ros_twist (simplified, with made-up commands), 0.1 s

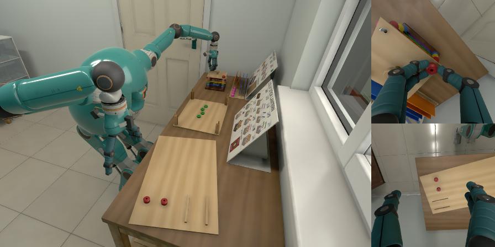R 365 -471 251, 0 0 -100, 0 100 0, 126, tips 0 -75 146, 12 74 147, -12 74 147. L 390 707 124, 1 0 -100, -65 76 -1, 14, tips 0 16 144, 12 -15 146, -12 -15 145. Base. Camera 668 -838 666, -24 78 -57, 95 31 3

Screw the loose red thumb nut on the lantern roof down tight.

right_twist: {linear: {x: 0.000, y: 0.000, z: 0.000}, angular: {x: 0.00, y: 0.00, z: 0.00}}
right_gripper: {position: 0.126}
right_thumb: {thumb_x: 0.000, thumb_y: 0.000, thumb_z: 0.000}
right_index: {index_x: 0.000, index_y: 0.000, index_z: 0.000}
right_middle: {middle_x: 0.000, middle_y: 0.000, middle_z: 0.000}
left_twist: {linear: {x: 0.002, y: 0.004, z: -0.001}, angular: {x: 0.02, y: 0.00, z: -2.10}}
left_gripper: {position: 0.000}
left_thumb: {thumb_x: 0.000, thumb_y: 0.000, thumb_z: 0.000}
left_index: {index_x: 0.000, index_y: 0.000, index_z: 0.000}
left_middle: {middle_x: 0.000, middle_y: 0.000, middle_z: 0.000}
cmd_vel: {linear: {x: 0.000, y: 0.000}, angular: {z: 0.00}}
